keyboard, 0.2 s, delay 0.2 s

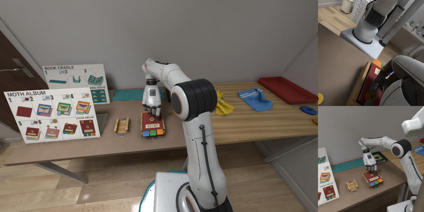R -15 535 470, 2 100 1, 5 1 -100, 9, tips 25 45 154, 25 87 156, 9 64 89, -14 61 79, -31 59 72. Base. Camera 594, 0 70 71, 100 0 0

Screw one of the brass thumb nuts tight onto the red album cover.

> s1 q22 z5 thumb 0 -3 0 index 0 1 0
